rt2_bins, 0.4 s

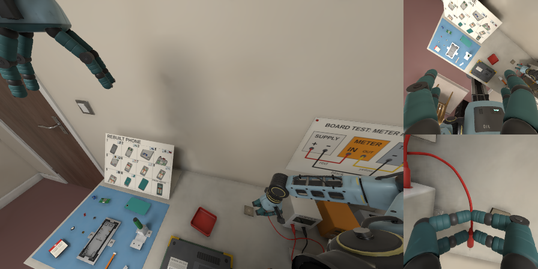R 300 -409 863, -2 -2 -100, 31 95 -2, 0, tips 19 -5 107, 19 6 107, -19 10 108, -19 -11 108. L 472 120 1464, 0 0 -100, 0 -100 0, 112, tips 19 66 131, 19 -66 131, -19 -66 131, -19 66 131. Base. Camera 135 -32 1543, 75 -27 -61, -34 -94 0

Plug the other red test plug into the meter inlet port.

0 79 143 147 119 154 95 254 128 128 128 128 128 128 128 128 128 128 128 128 128 128 128 128 128 128 0 128 128 128 128 128 128 128 128 128 128 128 128 128 128 128
